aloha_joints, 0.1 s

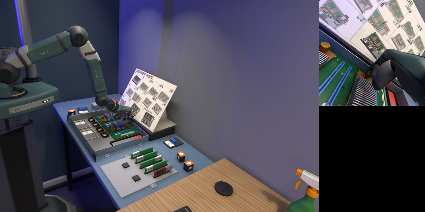R joints -60 57 111 -40 0, 336 513 894, 13 23 -96, 48 84 26, 0, tips 21 44 80, 16 52 126, 6 44 75. Torso joints 766. Base. Camera 1090 -451 1548, -45 80 -40, 85 52 9
[-1.050, 0.992, 1.932, -0.696, -0.002, 0.00, 0.021, 0.044, 0.080, 0.016, 0.052, 0.126, 0.006, 0.044, 0.075, 0.766, 0.000, 0.000, 0.000]

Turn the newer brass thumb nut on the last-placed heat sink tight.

[-1.032, 0.990, 1.943, -0.700, 0.000, 0.00, 0.021, 0.045, 0.080, 0.017, 0.049, 0.125, 0.006, 0.044, 0.075, 0.766, 0.000, 0.000, 0.000]
